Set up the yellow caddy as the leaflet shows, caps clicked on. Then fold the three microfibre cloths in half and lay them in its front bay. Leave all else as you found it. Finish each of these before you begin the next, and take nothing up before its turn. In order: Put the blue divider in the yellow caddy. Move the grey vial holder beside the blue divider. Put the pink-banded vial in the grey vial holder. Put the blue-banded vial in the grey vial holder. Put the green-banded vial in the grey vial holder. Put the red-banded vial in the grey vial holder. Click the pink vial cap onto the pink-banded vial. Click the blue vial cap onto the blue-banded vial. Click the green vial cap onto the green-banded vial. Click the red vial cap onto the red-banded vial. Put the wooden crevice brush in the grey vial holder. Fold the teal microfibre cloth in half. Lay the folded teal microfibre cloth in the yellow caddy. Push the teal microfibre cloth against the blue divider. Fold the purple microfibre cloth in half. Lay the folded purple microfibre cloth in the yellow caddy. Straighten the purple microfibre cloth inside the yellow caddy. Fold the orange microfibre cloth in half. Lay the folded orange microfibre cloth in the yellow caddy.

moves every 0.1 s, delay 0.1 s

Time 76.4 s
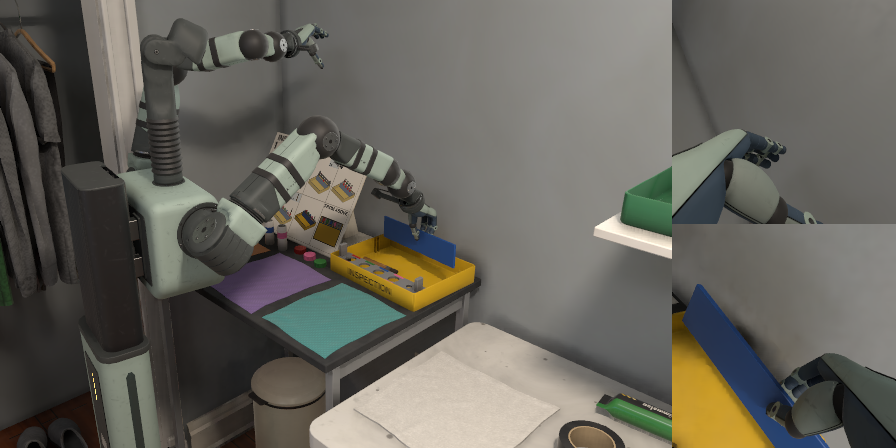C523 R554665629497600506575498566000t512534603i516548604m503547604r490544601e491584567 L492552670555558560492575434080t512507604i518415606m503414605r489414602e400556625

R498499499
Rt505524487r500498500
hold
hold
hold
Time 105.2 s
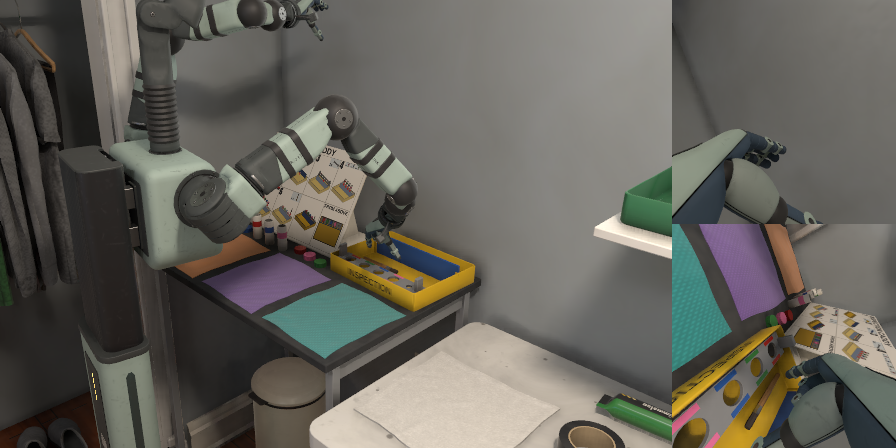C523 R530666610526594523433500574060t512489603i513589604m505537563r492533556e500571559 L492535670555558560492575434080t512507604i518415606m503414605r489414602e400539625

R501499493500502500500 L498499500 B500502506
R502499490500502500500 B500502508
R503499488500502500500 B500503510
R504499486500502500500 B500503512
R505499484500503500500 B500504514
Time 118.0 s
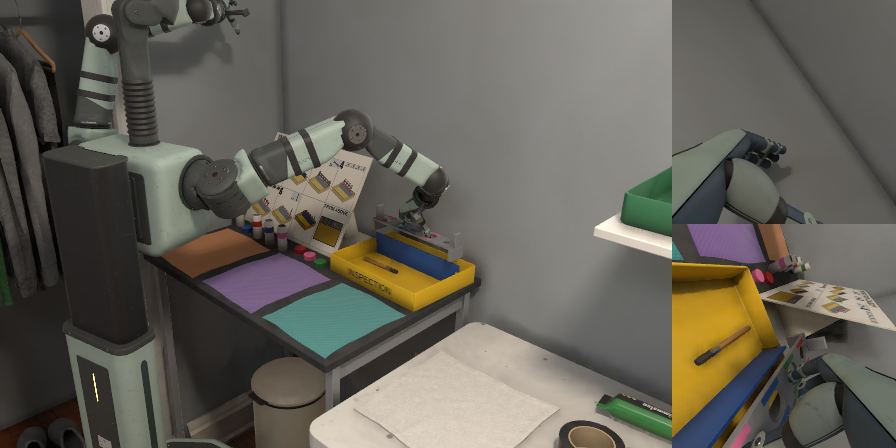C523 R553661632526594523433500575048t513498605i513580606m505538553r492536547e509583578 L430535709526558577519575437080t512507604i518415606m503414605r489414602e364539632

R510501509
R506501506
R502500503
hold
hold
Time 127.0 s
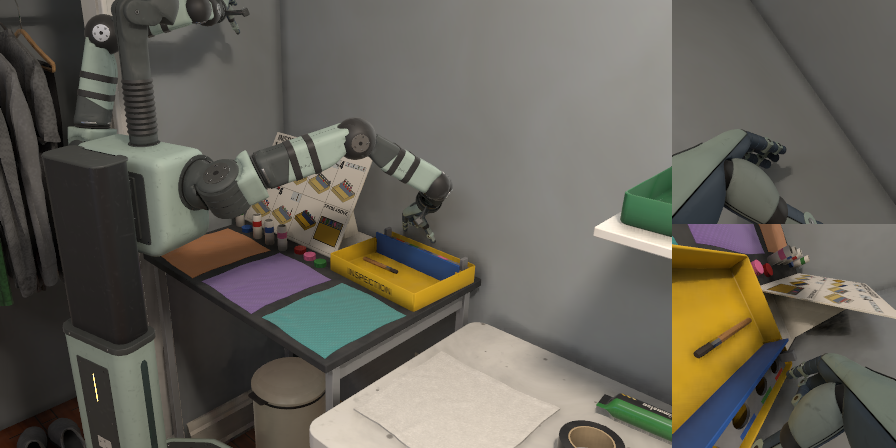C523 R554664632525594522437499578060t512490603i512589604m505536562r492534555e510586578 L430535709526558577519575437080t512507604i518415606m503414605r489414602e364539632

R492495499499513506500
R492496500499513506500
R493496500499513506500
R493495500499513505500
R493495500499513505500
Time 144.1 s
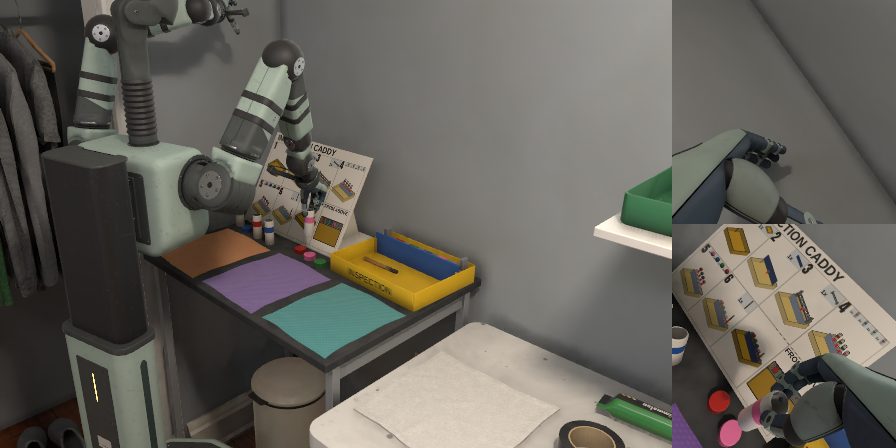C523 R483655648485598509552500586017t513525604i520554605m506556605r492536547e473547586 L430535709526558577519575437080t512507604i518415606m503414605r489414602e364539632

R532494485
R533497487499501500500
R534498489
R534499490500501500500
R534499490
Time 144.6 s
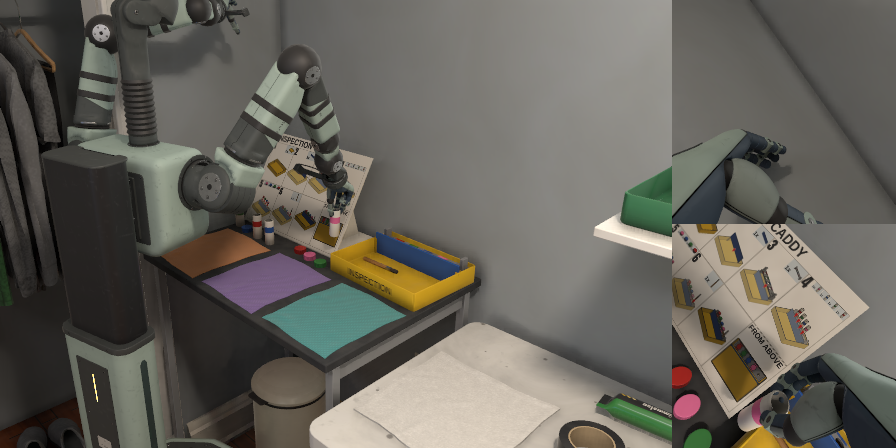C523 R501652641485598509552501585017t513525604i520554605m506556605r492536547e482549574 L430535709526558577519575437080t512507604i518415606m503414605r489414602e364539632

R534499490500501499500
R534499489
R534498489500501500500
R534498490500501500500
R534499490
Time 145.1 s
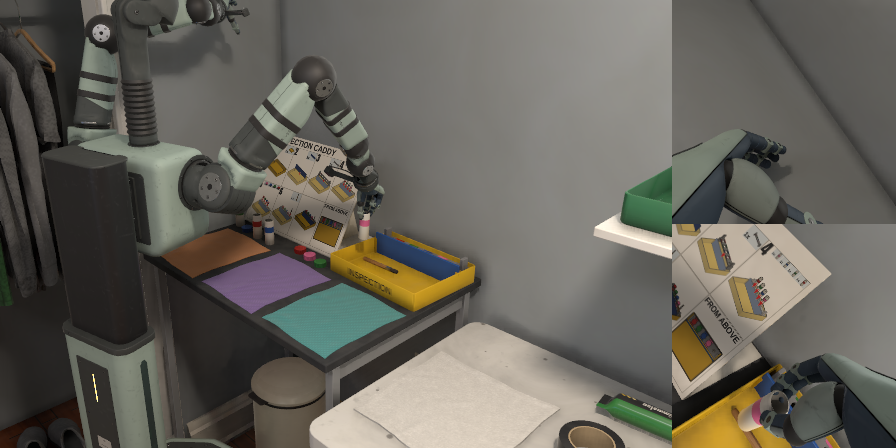C523 R521651635485598509554500584017t513525604i520554605m506556605r492536547e490554567 L430535709526558577519575437080t512507604i518415606m503414605r489414602e364539632

R534499490500501500500
R534498490
R533498490500501499500
R533498490500501499500
R534499490500501500500
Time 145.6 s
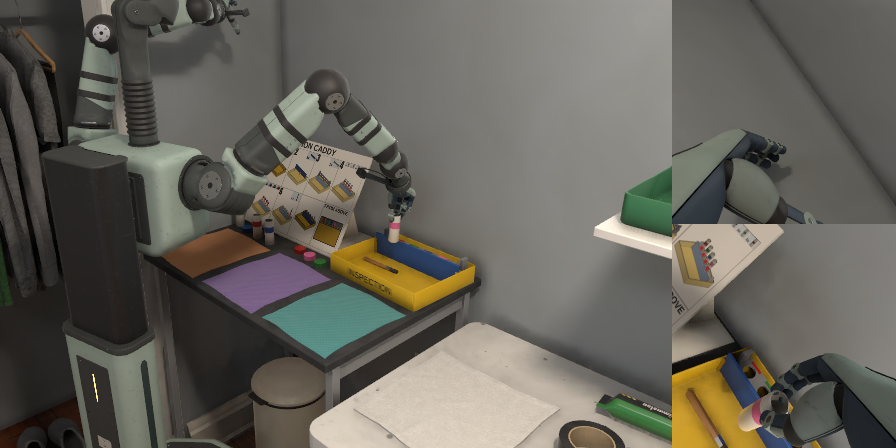C523 R541651630485598509555500584017t513525604i520554605m506556605r492536547e496560565 L430535709526558577519575437080t512507604i518415606m503414605r489414602e364539632

R534500490500501500500
R533501491t499509497i500498499
R532505495500501499500
R530509498
R523513500
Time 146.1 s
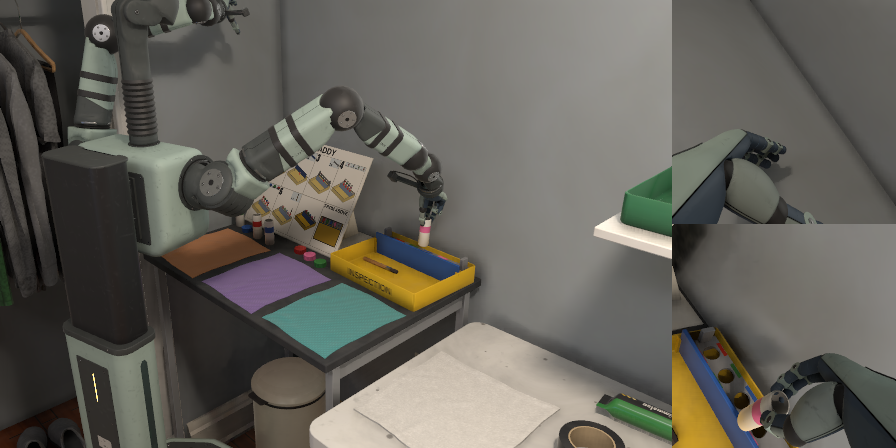C523 R560652626485599509556501583017t513525604i520555605m506556605r492536547e504569565 L430535709526558577519575437080t512507604i518415606m503414605r489414602e364539632

R516516501
R507514501
R501511500
R498506500
hold
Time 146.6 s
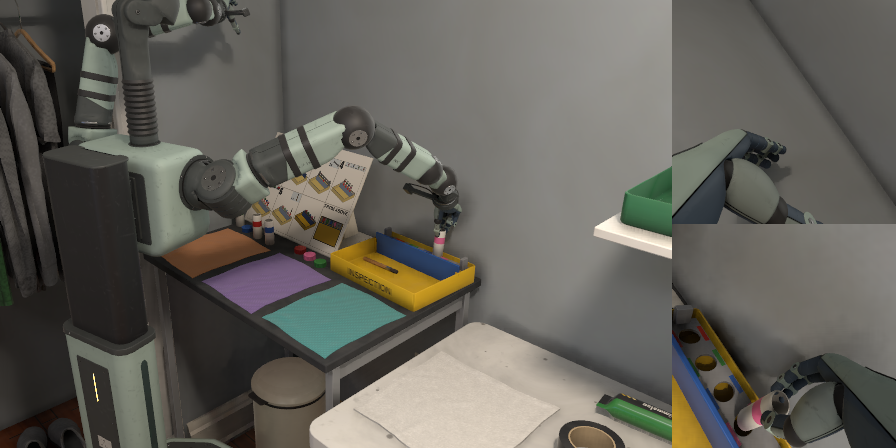C523 R568660626486599509556500583017t512525604i520555604m506556605r492536547e509579568 L430535709526558577519575437080t512507604i518415606m503414605r489414602e363539632

hold
hold
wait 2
Rt501509498m499494498
R498498500
hold
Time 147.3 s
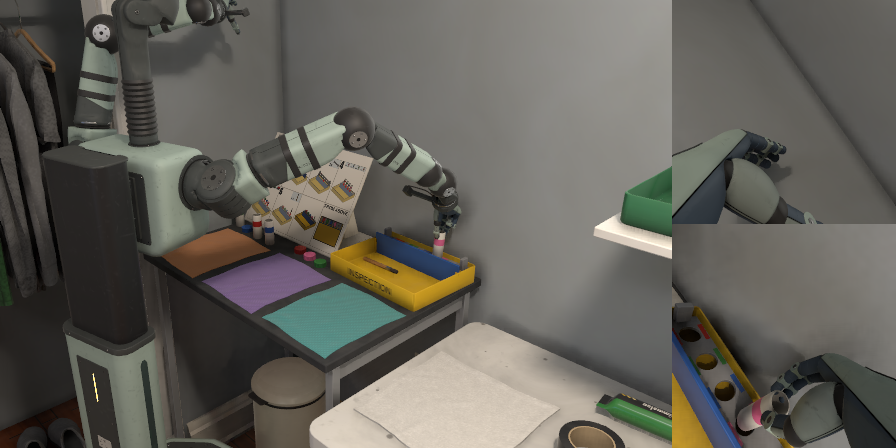C523 R568661626486599509556500583017t512525604i520555604m505556605r492536547e509579568 L430535709526558577519575437080t512507604i518415606m503414605r489414602e364539632

hold
hold
hold
R498499500500500499500
R498499500499500498500
R498499499499500497500
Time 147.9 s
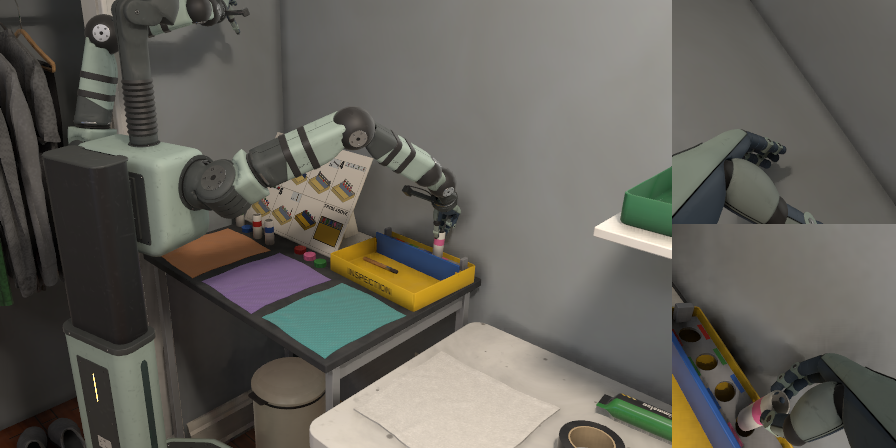C523 R568661627487599509556500583017t513525604i520555604m505556605r492536547e509579569 L430535709526558577519575437080t512507604i518415606m503414605r489414602e364539632

R498499499499500497500
R498500500499500498500
R498500500499500498500
R498502499
R498502499
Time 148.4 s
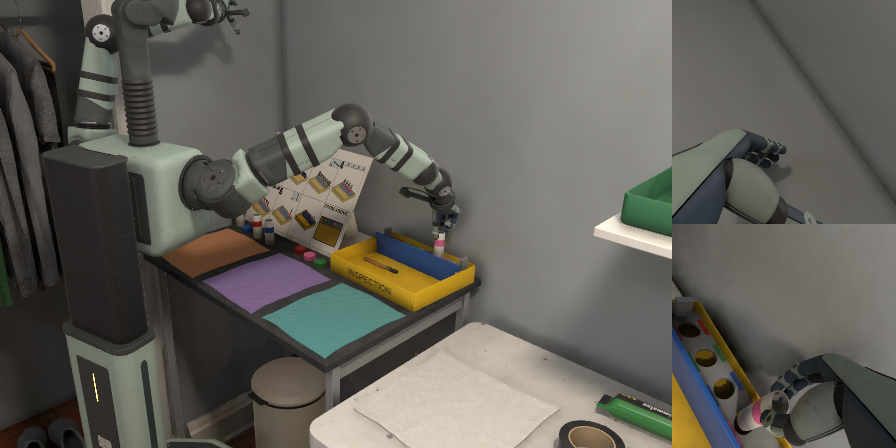C523 R568662627491599507556499583017t513525604i520555604m505556605r492536547e508577570 L430535709526558577519575437080t512507604i518415606m503414605r489414602e364539632

R499503500
R499503500
R498503500
R498503500
R498503499
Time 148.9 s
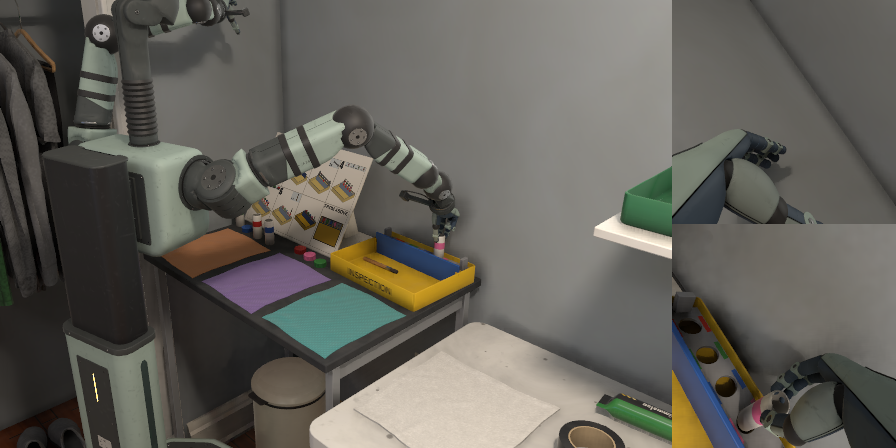C523 R568664627491599507556499583017t513525604i520555604m505556605r492536547e508579570 L430535709526558577519575437080t512507604i518415606m503414605r489414602e364539632

R498503499
R498503500
R498503500
R499503499
R499503499
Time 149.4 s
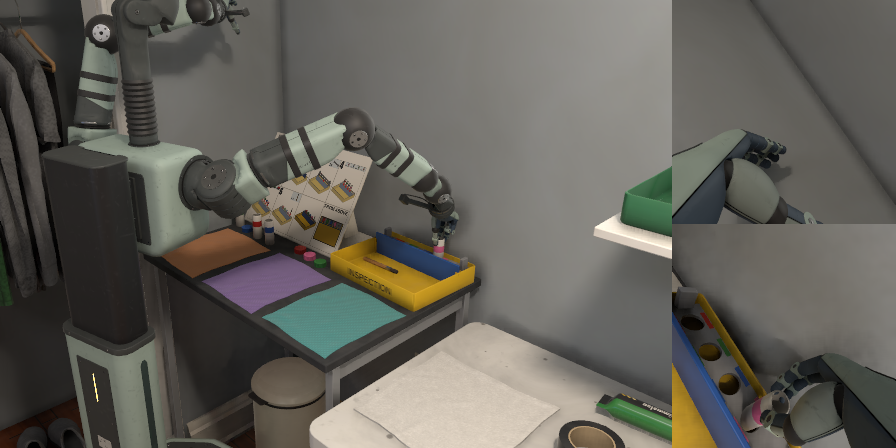C523 R568666627491599507556499583017t513525604i520555604m505556605r492536547e509580571 L430535709526558577519575437080t512507604i518415606m503414605r489414602e364539632

R499503500
R498503500
R498503499
R498503499
R499503500t499509497i499497500m500493497
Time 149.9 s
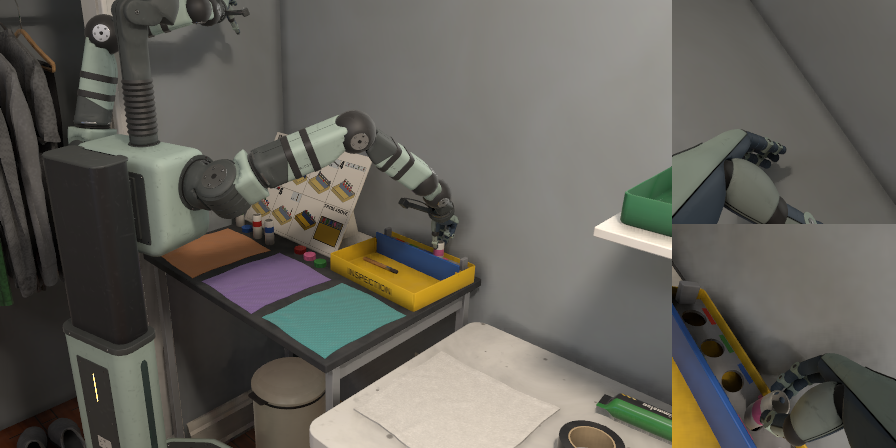C523 R568669627491599507556499583017t513525604i520555604m505556605r492536547e510581571 L430535709526558577519575437080t512507604i518415606m503414605r489414602e364539632

R499503500
R498503500
R498503500
R498503499
R499503499
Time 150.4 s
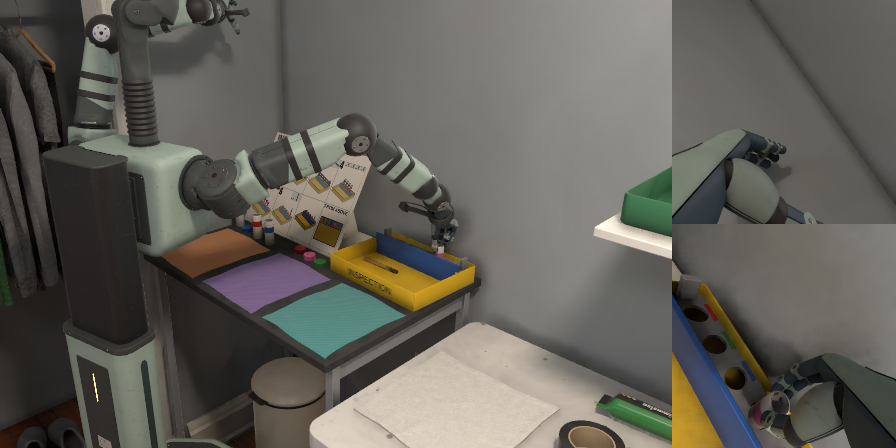C523 R568671627491599507556499583017t513525604i520554605m505556605r492536547e510583571 L430535709526558577519575437080t512507604i518415606m503414605r489414602e364539632

R498503500
R498498500
hold
R499499500
hold
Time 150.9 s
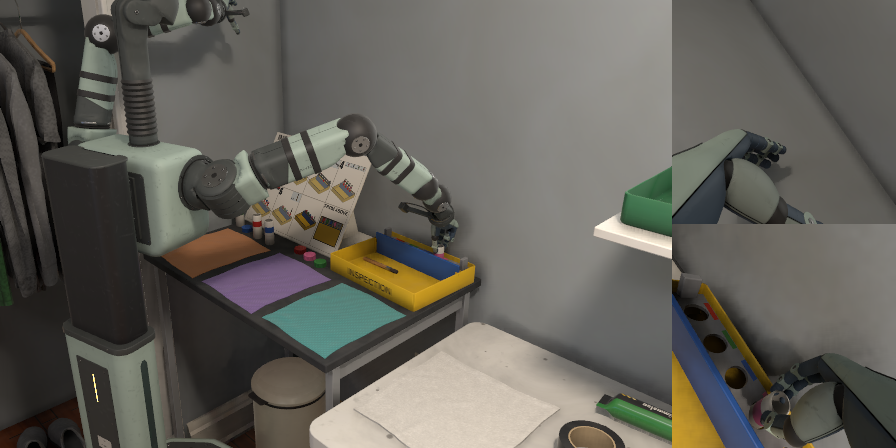C523 R568671627491599507556499583017t513525604i520554605m505556604r492536547e510583571 L430535709526558577519575437080t512507604i518415606m503414605r489414602e364539632

hold
hold
Rt500507499i500499500m500496499
Rt500502500m500499500
Rt500499500i500501500m500501500
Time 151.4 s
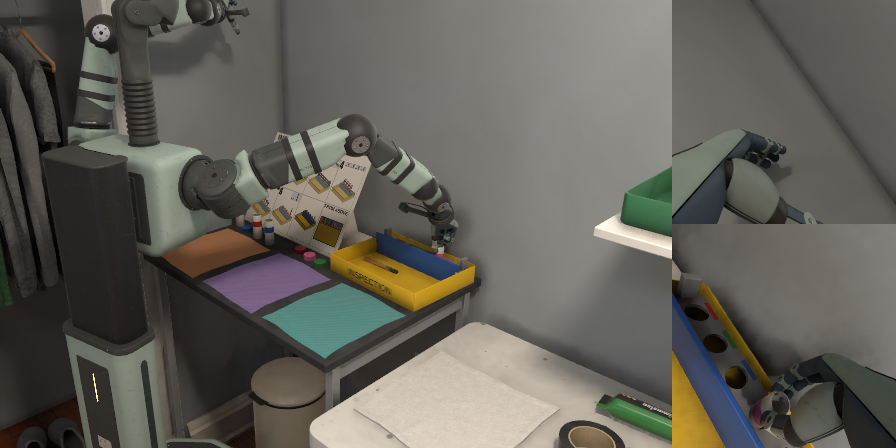C523 R568671627491599507556499583018t512525604i520554605m505556605r492536547e510583571 L430535709526558577519575437080t512507604i518415606m503414605r489414602e364539632

hold
Rt500499500i500501500
Ri500502500m500501500
Rt500497500i500504500m500503500
Rt500494500i500506500m500506500r500499503
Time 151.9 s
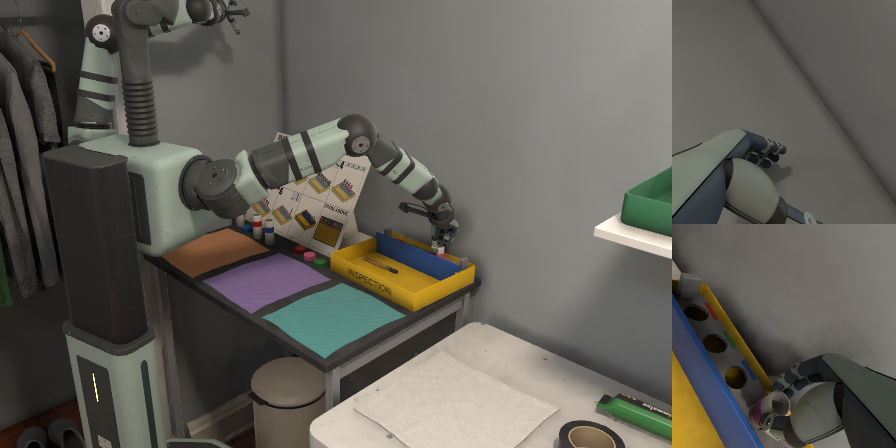C523 R568671627491599507556499583021t512523604i520556605m505558605r492536547e510583571 L430535709526558577519575437080t512507604i518415606m503414605r489414602e364539632

Ri500505500r500498505
Rm500502500r500498505
Rt500498500i500502500r500499505
Rr500500504
hold
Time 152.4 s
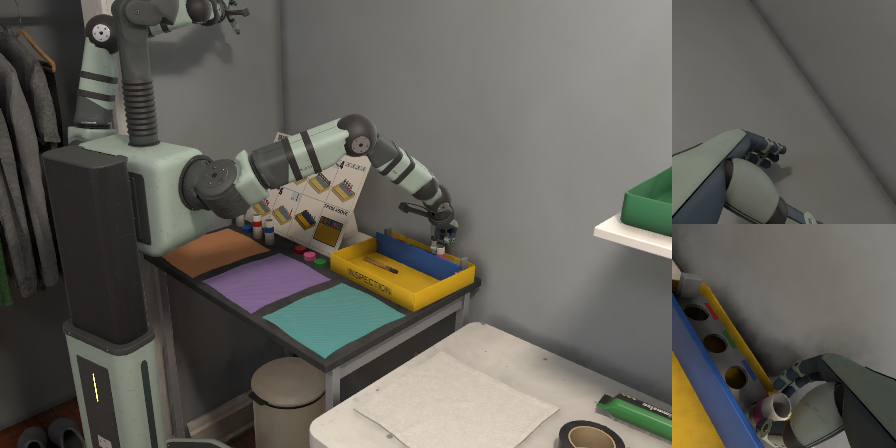C523 R568671627491599507556499583032t512517604i520562605m505562605r492534553e510583571 L430535709526558577519575437080t512507604i518415606m503414605r489414602e364539632

hold
hold
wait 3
R498493499
R497487499
R493481497
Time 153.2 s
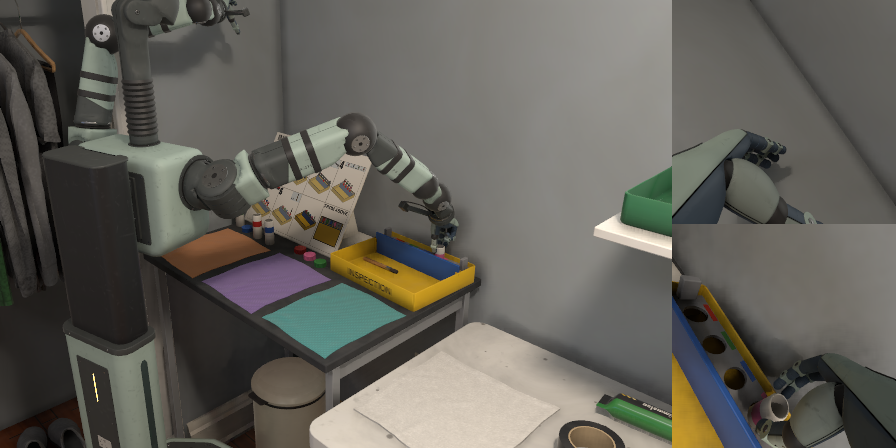C523 R568670627491599507556499583033t512517604i520563605m505562605r492534555e510583571 L430535709526558577519575437080t512507604i518415606m503414605r489414602e364539632

R487477496t500499500m500501500
R479478498
R472483501500499500500
R467490506500499501500
R464495510500499501500i500501500
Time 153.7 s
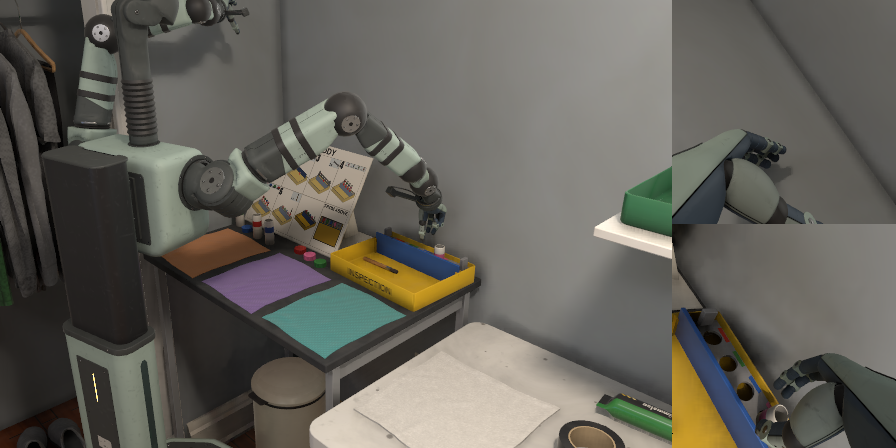C523 R558660626491599508556499583034t512516604i520563605m505563605r492534555e505571568 L430534709526558577519575437080t512507604i518415606m503414605r489414602e363539632

R463497512500499501500
R463497513t501499500m500501500
R463497513500498501500
R462498512
R462498512501499501500
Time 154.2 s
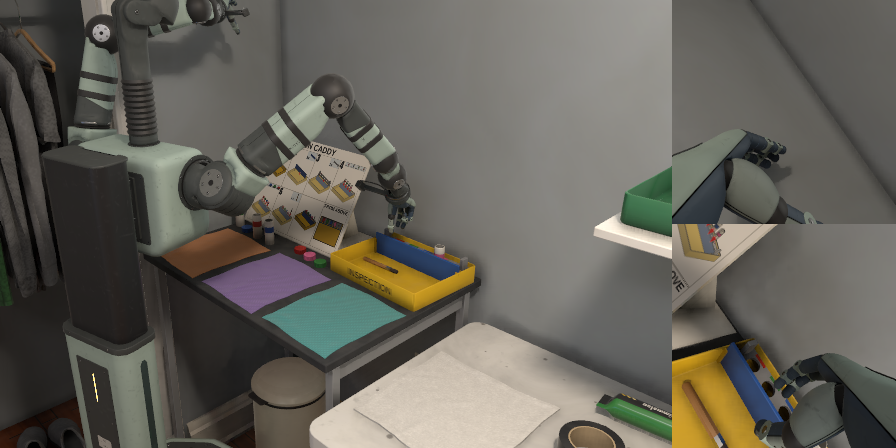C523 R538659633489599507554500584035t513515604i520564605m505564605r492534555e498563570 L430535709526558577519575437080t512507604i518415606m503414605r489414602e364539632

R463498512501499501500t500499500i500501500
R463497512
R462497512500498500500m500501500
R462497512500498501500
R463498512t500499500
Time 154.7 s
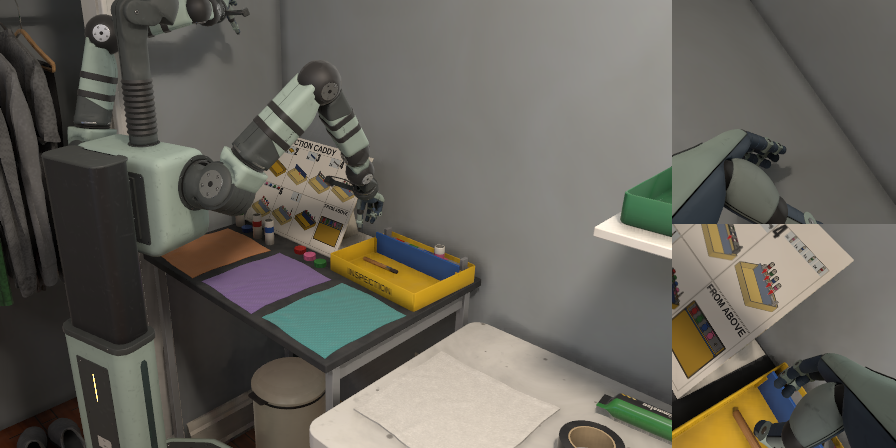C523 R518658639488599508552500586037t513515604i520564605m505564605r492534555e491557575 L430535709526558577519575437080t512507604i518415606m503414605r489414602e364539632

R463498512501499501500
R463498512501498501500i500501500
R463497512
R463497513500499500500t500499500m500501500
R464498513501499500500
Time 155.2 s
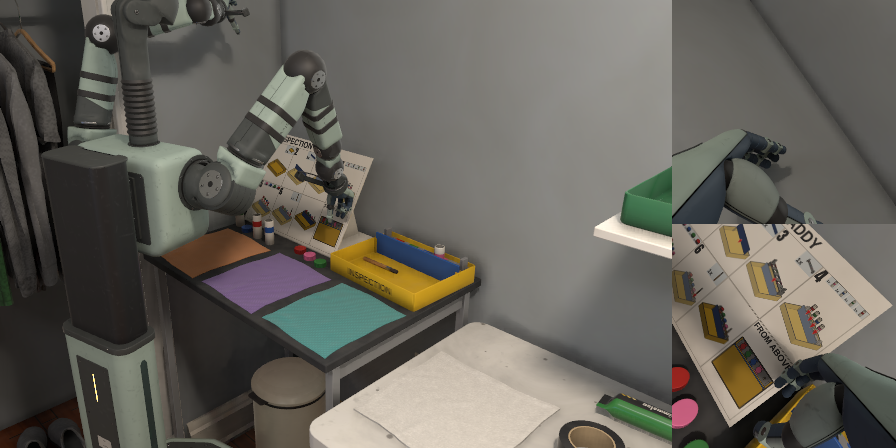C523 R498658646486599508550500587038t513514604i520565605m505565605r492534555e484552582 L430535709526558577519575437080t512507604i518415606m503414605r489414602e364539632

R464500514501499501500
R465503517500499501500
R466505519
R468505520
R467506520
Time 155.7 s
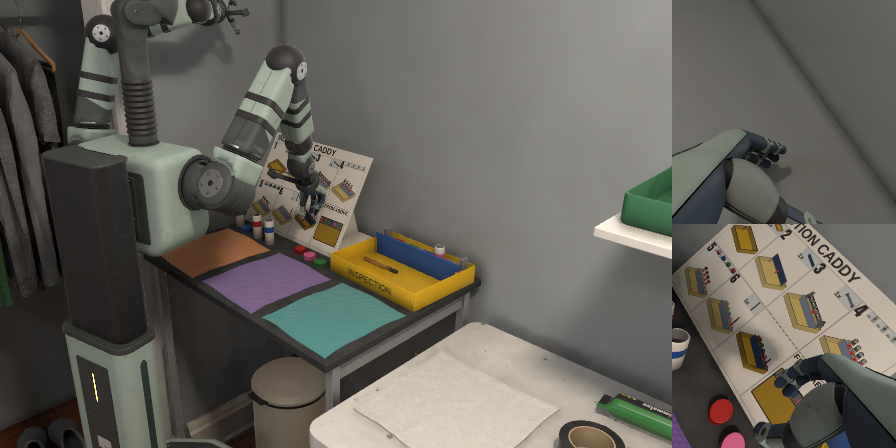C523 R479659655485598508549500587039t513513604i520565605m505566605r492534555e473551593 L430535709526558577519575437080t512507604i518415606m503414605r489414602e364539632

R467506520
R468506520
R468506520
R468506519501500499500
R471506517
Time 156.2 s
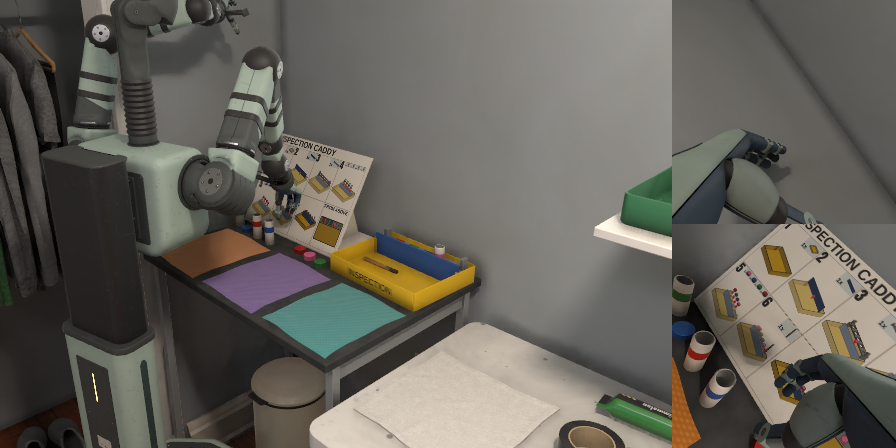C523 R461663666485599508549501587039t513513604i520565605m505566605r492534555e459554606 L429535709526558577519575437080t512507604i518415606m503414605r489414602e364539632

R475505515e491509513
R481503511e502508509
R488502507e503506506
R494501503
R497500500
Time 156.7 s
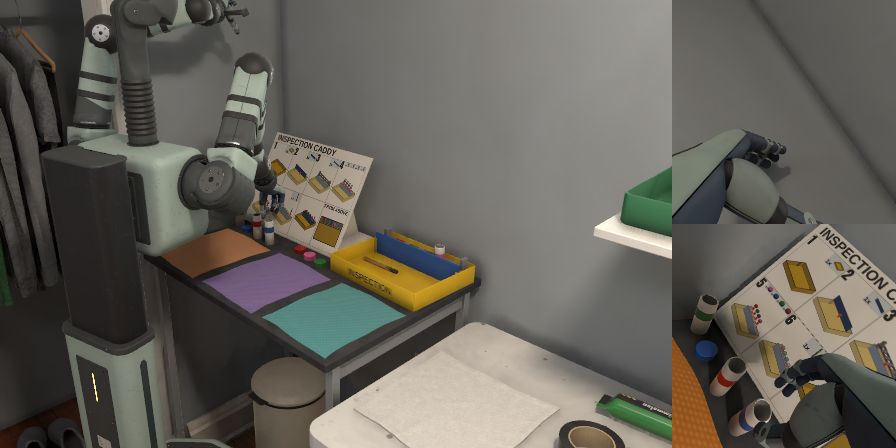C523 R451665673485599508549500587039t513513604i520565605m505566605r492534555e453558613 L429535710526558577519575437080t512507604i518415606m503414605r489414602e364539632

hold
hold
hold
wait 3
R501500499
hold
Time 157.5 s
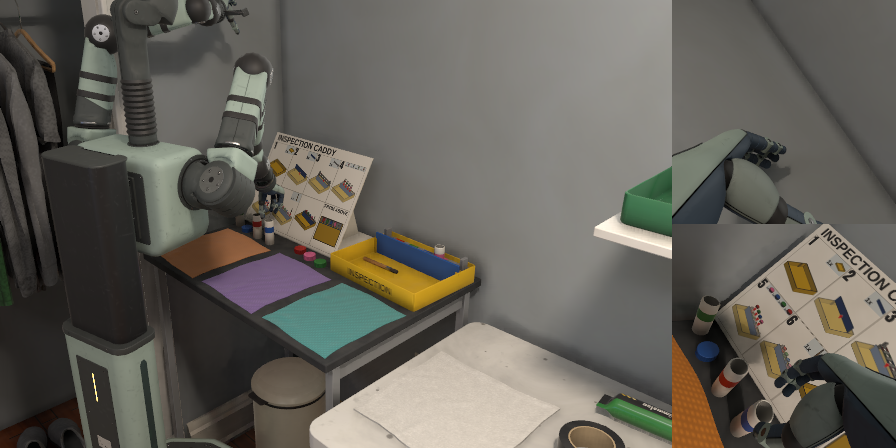C523 R450665673485599508549500587039t513513604i520565605m505566605r492534555e453558613 L429535710526558577519575437080t512507604i518415606m503414605r489414602e364539632

R501499499
hold
hold
R499501499
R499502499t500501500m500499500
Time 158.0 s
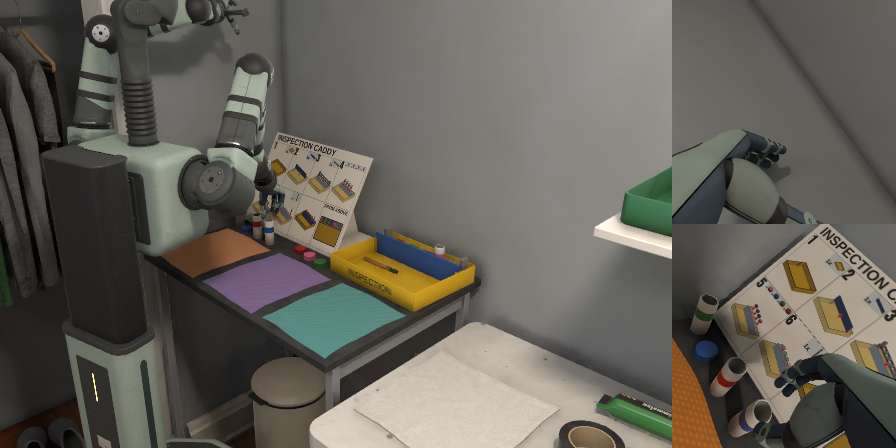C523 R451666673485599509549500587039t513513604i520565605m505566605r492534555e453558613 L429535709526558577519575437080t512507604i518415606m503414605r489414602e364539632

R500504499
R500505499i500499500
R500506499t500503500
R500507499t500507500i500496500m500497500r500500498
R500508499t500500501i500499500m501500500r500500501
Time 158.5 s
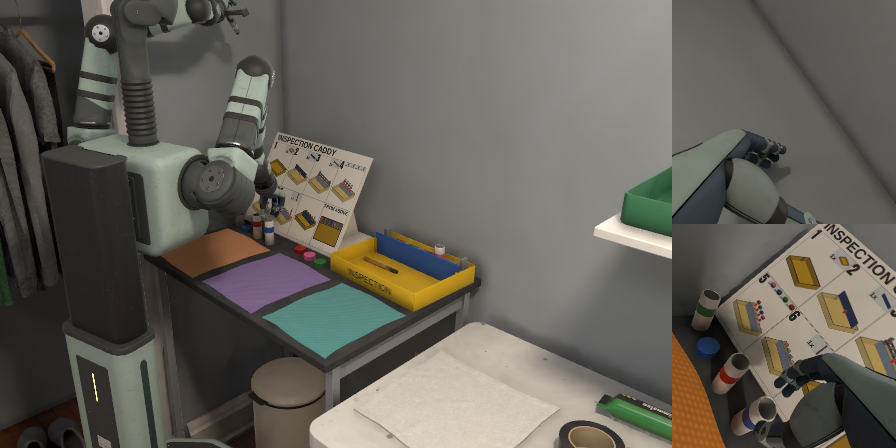C523 R451668673485599508549500587037t513515604i520564605m505565605r492534555e453560615 L429535709526558577519575437080t512507604i518415606m503414605r489414602e364539632

R500508499t500504500i500497500m500498500r500500499e509508505
R499507499t500498500i500501500m500500501r500500501
R500505500
R499504499i500501500
R499503499
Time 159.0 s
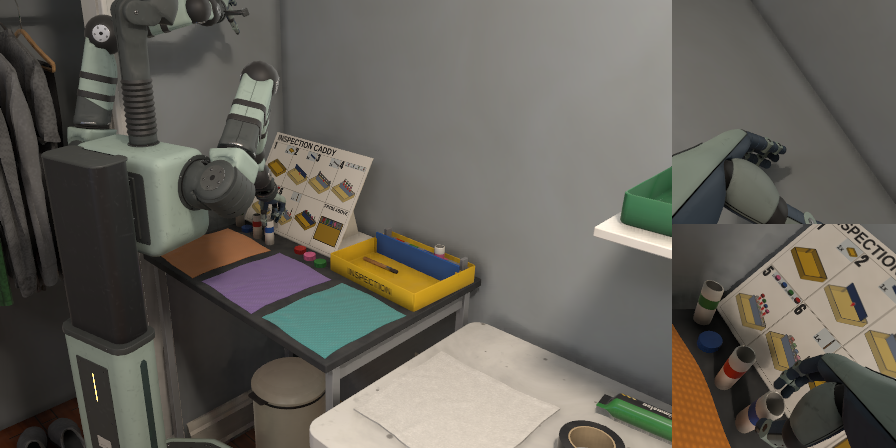C523 R451672673485599509549500587034t513516604i520563605m505563606r492534555e456563617 L430535710526558577519575437080t512507604i518415606m503414605r489414602e364539632

Rt500499500
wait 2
Rt500503500i500497500m500496499
Rt500505500i500495500m500494499
Ri500495500m500495500
Rt500501500i500499500m500499500
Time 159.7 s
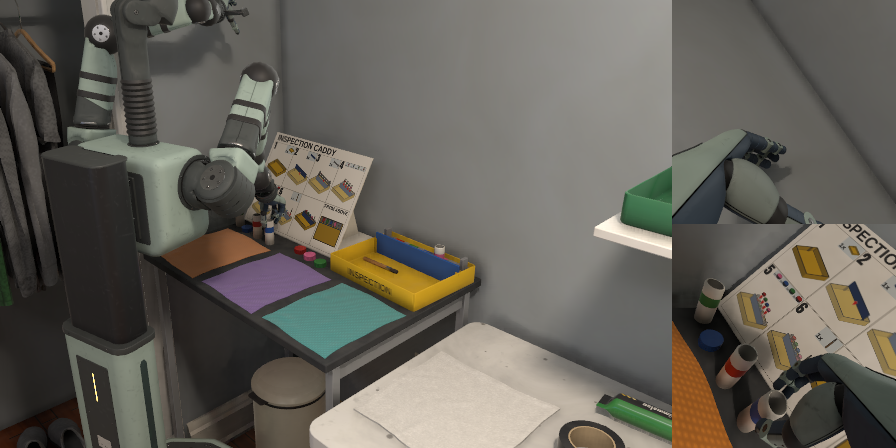C523 R451673673485599509549500587030t513518604i520561605m505560605r492534555e456564618 L429535709526558577519575437080t512507604i518415606m503414605r489414602e364539632

Rt500505499i500497499m500498499r500500499
Rt500501500i500499500m500499500r500500501
Rt500503500i500496500m500496500r500500501
Rt500502501r500500501
Rt500503500i500496500m500496500
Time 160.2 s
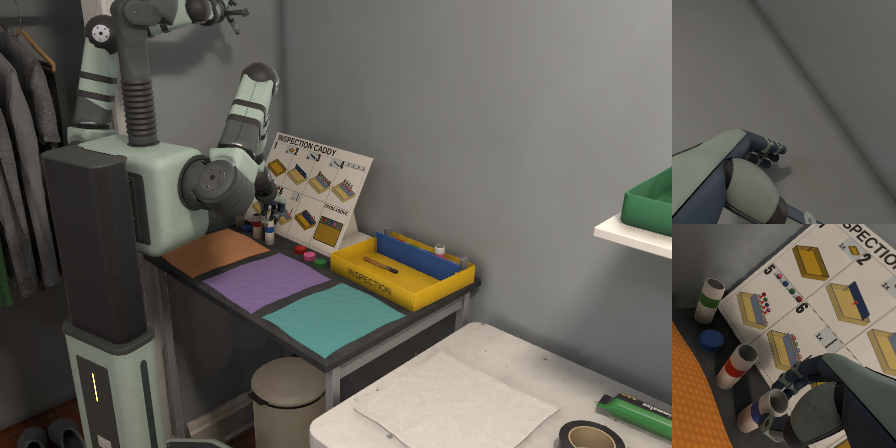C523 R451673673485599509549500587022t513522604i520557605m505557605r492534556e456564618 L429535709526558577519575437080t512507604i518415606m503414605r489414602e364539632

Rt500501500i499500500m501500500
Rt500505498i499498499m500499499r500500498
Rt501510497i499497499m500497498
Ri500496499r500500497
Ri500495499m500495499
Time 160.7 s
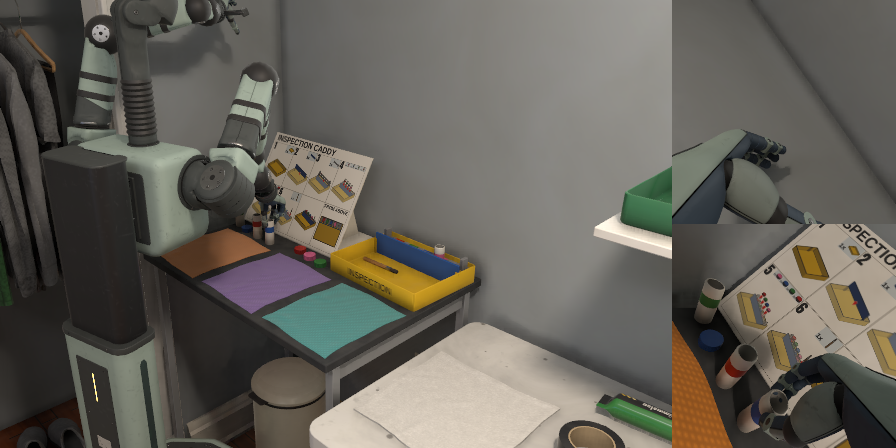C523 R451673673485599509549500587019t513523604i519555605m505555605r492534555e456564618 L429535709526558577519575437080t512507604i518415606m503414605r489414602e364539632

Rr500500498
Rt500509498r500500498
Rr500500498
Ri499495499r500500498
Rt501510498m499495498r500500498
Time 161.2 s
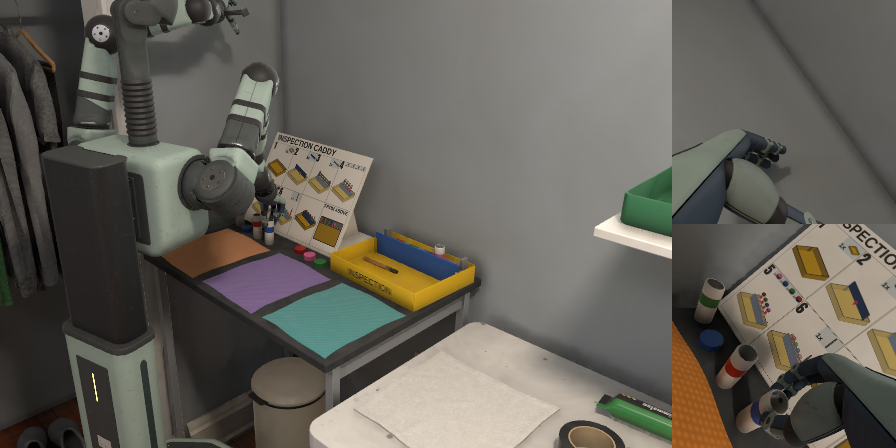C523 R451673673485599509549500587018t513524604i520555605m505555605r492534551e456564618 L429535709526558577519575437080t512507604i518415606m503414605r489414602e364539632

Rr500500498
hold
Rm500495498r500501498
hold
hold
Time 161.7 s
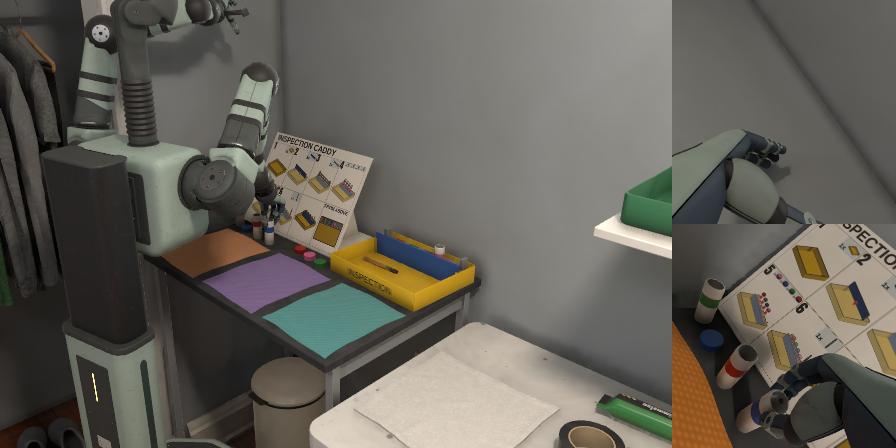C523 R451673673485599509549500587018t513524604i520555605m505555605r492534548e456564618 L429535709526558577519575437080t512507604i518415606m503414605r489414602e364539632

R500494499
R500488498r500501499
R500482496
R502477494
R509475490
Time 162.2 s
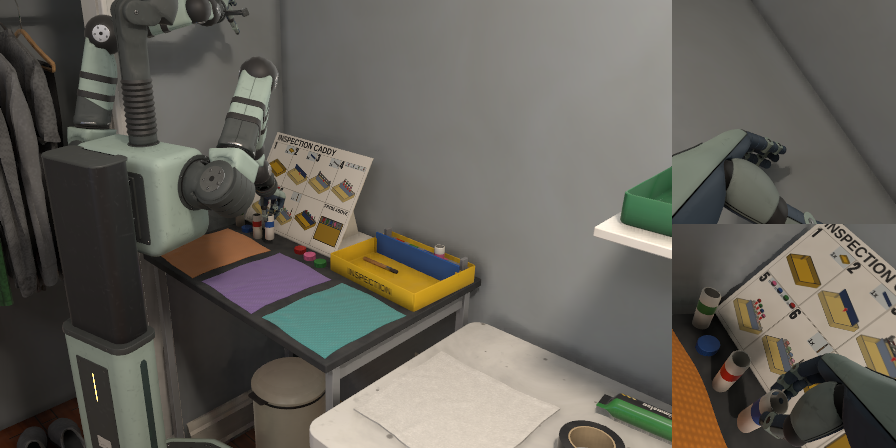C523 R451667672485599509549500587018t513524604i520555605m505555605r492536547e455560615 L429535710526558577519575437080t512507604i518415606m503414605r489414602e364539632

R516476486
R521478482
R522479481
R523482481
R524485481
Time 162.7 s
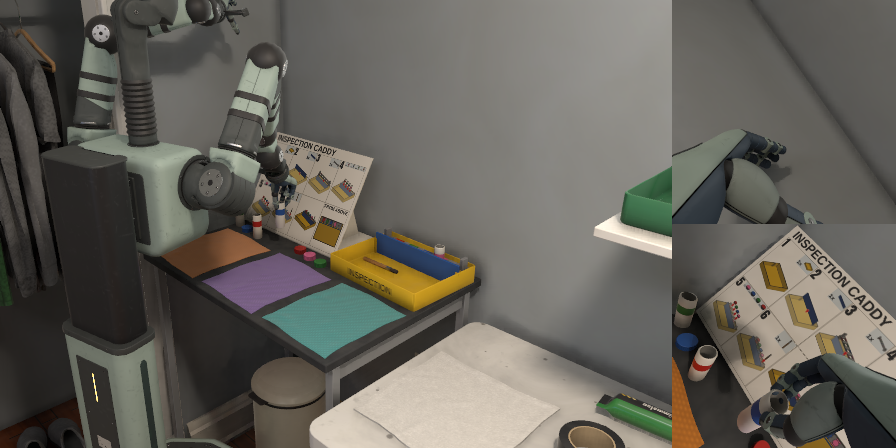C523 R461655664485599509549499587018t513524604i520555605m505555605r492536547e462551601 L430535709526558577519575437080t512507604i518415606m503414605r489414602e364539632

R526491480499500501500
R528496480
R529498480
R529498479
R529498479
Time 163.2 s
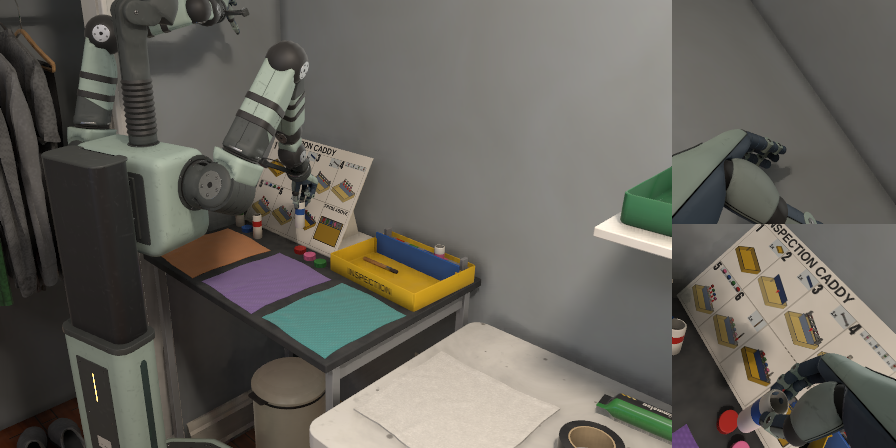C523 R477652654484598508549500587018t513524604i520554605m505555605r492536547e474549587 L430535709526558577519575437080t512507604i518415606m503414605r489414602e364539632

R528498480
R529499481
R529498483
R531498486499501499500
R532498489
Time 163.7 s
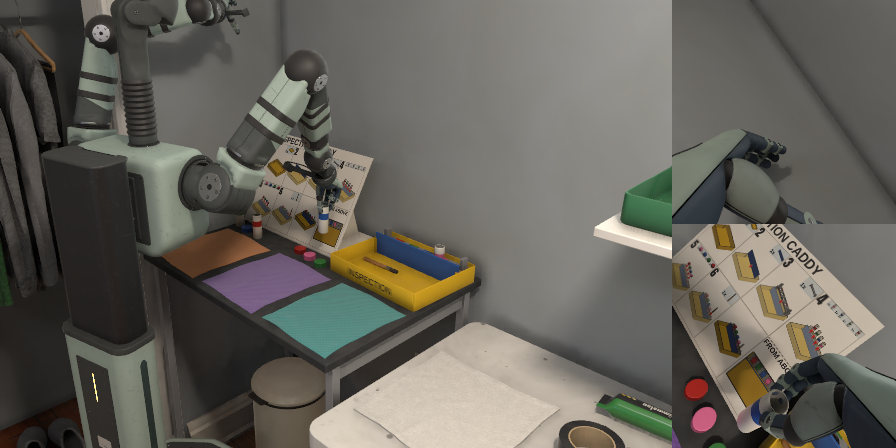C523 R494651644485598509549500587018t513524604i520554605m505555605r492536547e485551572 L430535709526558577519575437080t512507604i518415606m503414605r489414602e364539632

R532498491499501499500
R533497492500502498500
R533497492500502498500
R533497492499502499500
R533498493499502499500
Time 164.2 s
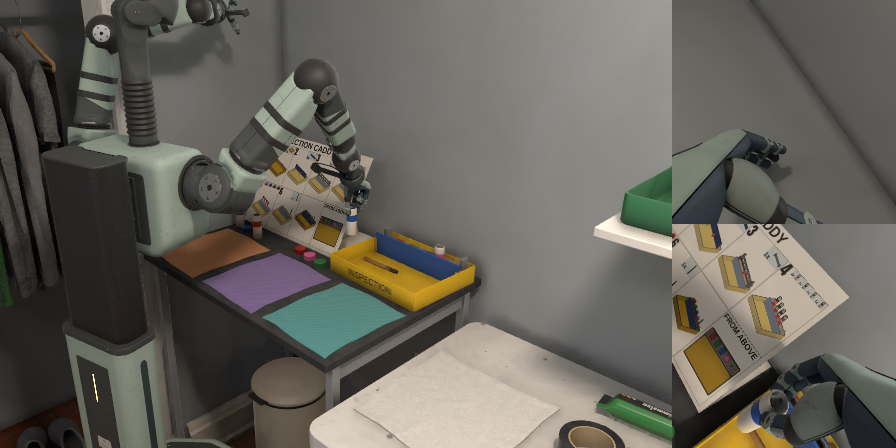C523 R513650640487599508551500586018t513524604i520554605m505555605r492536547e490554565 L430535709526558577519575437080t512507604i518415606m503414605r489414602e364539632

R533498493
R533498492500501499500
R533497492500502498500
R533497492
R532497492499501499500
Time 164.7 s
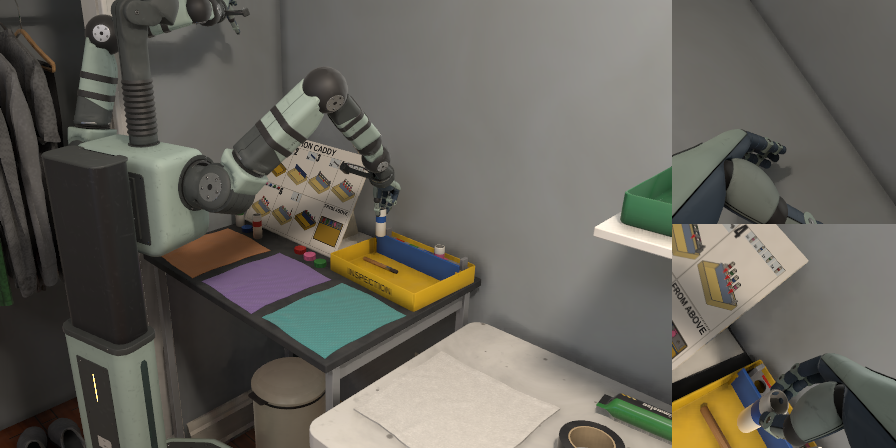C523 R532649636489599508554499584018t513524604i520554605m505555605r492536547e495558563 L430535709526558577519575437080t512507604i518415606m503414605r489414602e364539632

R532498493499502499500
R532498494
R532499496500501499500t500510497
R532502499500501498500
R528507504500501499500
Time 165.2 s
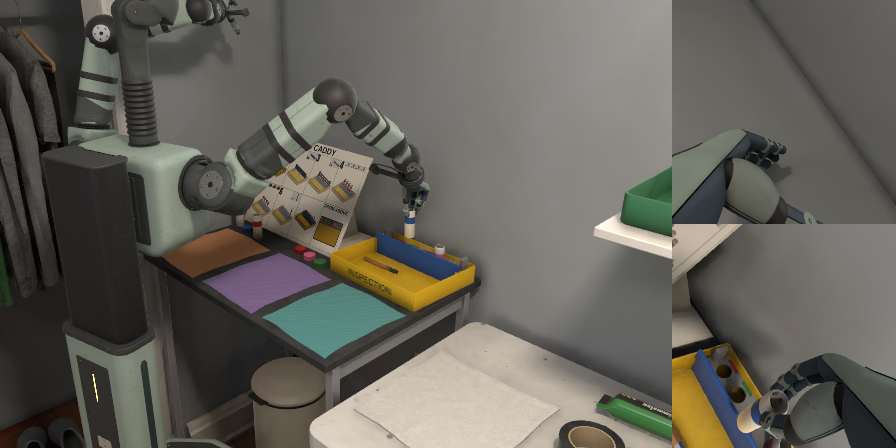C523 R551649633491599507556499583018t513524604i520554605m505555605r492536547e499564564 L430535709526558577519575437080t512507604i518415606m503414605r489414602e364539632

R522513508
R513518506
R504521502
R499518500
R498512499
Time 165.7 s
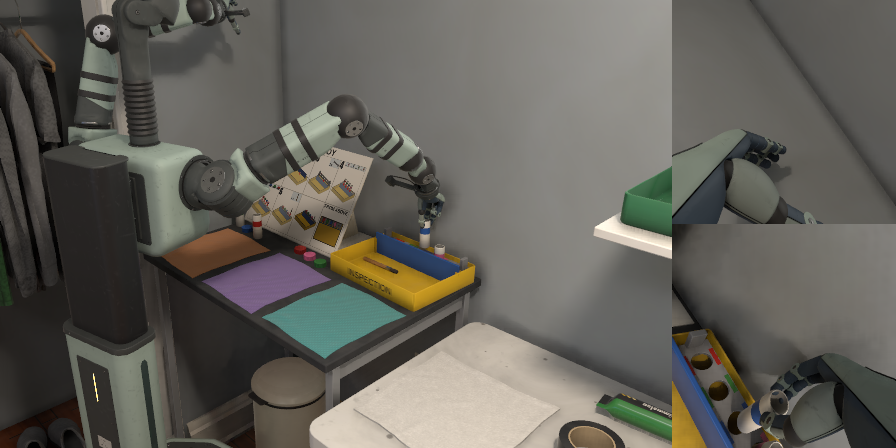C523 R560658636491599507556500583018t512524604i520554605m505555605r492536547e505573570 L430535709526558577519575437080t512507604i518415606m503414605r489414602e364539632

R498505500
R498501500
hold
hold
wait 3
R498499500
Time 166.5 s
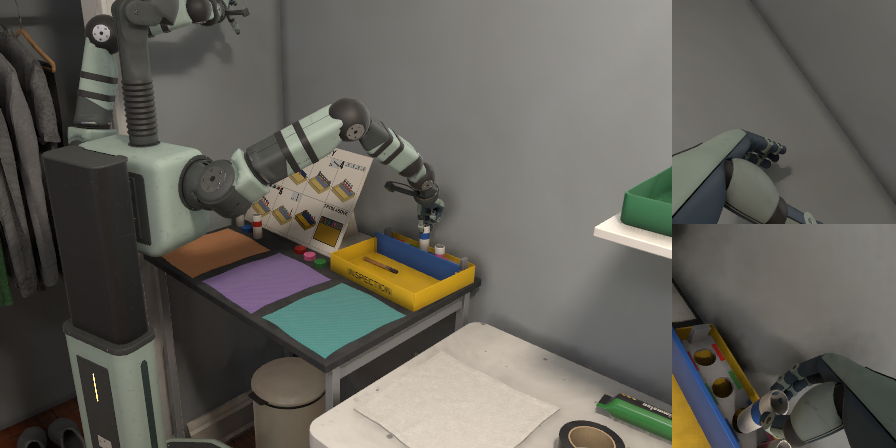C523 R559661636491599507556499583018t512524604i520554605m505555605r492536547e506575571 L430535709526558577519575437080t512507604i518415606m503414605r489414602e364539632

R497498500
hold
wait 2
R499500500
R499500500501500501500
R500500500502500501500
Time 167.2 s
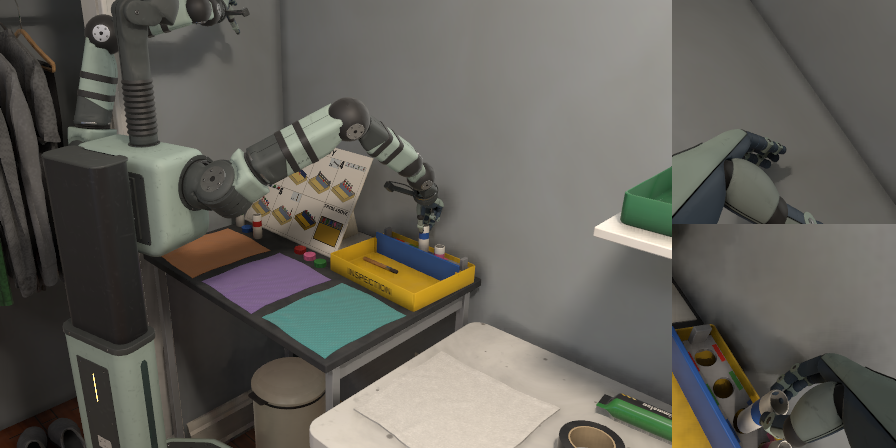C523 R559661636491599507556499583018t512524604i520554605m505555605r492536547e506575571 L430535709526558577519575437080t512507604i518415606m503414605r489414602e364539632

R500501499502500501500
R499501499502500501500
R499502499
R499503500
R499503500
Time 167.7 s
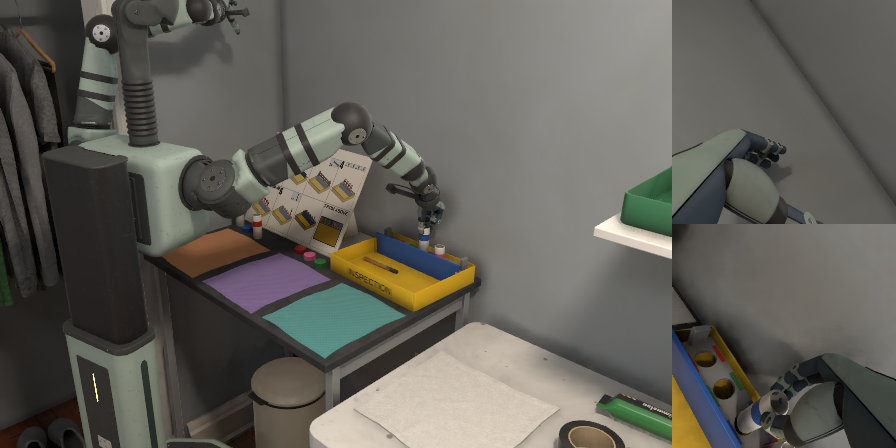C523 R560662636489599510556498583018t512524604i520554605m505555605r492536547e507577569 L430535709526558577519575437080t512507604i518415606m503414605r489414602e364539632

R498503499
R498503499
R499503499
R499503500
R498503500
